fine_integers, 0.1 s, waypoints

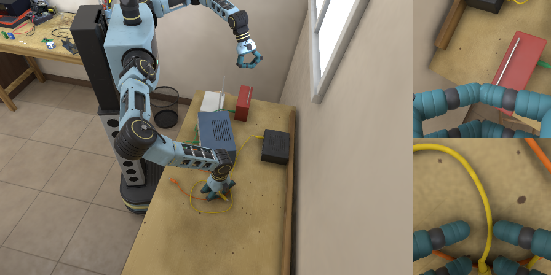R 330 -488 -5, 0 1 -100, 87 48 0, 18, tips 19 -17 109, 19 17 109, -19 17 109, -19 -17 109. L 544 6 219, 30 -42 -85, -95 -11 -28, 0, tips 19 3 108, 19 -6 109, -19 -5 107, -19 4 107. Base. Camera 213 -986 946, 8 64 -77, 99 -11 2
32958,-48773,-471,-15927,-27038,-73,1789,1857,-1730,10917,1857,1679,10908,-1857,1722,10861,-1857,-1688,10878,54402,611,21878,21169,-20283,8085,0,1856,338,10784,1857,-585,10921,-1857,-520,10684,-1857,432,10673,0,0,0

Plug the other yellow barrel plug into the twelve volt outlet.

32950,-48758,-411,-15919,-26955,-97,748,1857,-1230,10917,1857,1179,10908,-1857,1222,10861,-1857,-1188,10878,54399,648,21881,21168,-20278,8092,0,1857,-780,9817,1857,1204,9182,-1857,980,9320,-1857,-971,9432,-6,-2,1
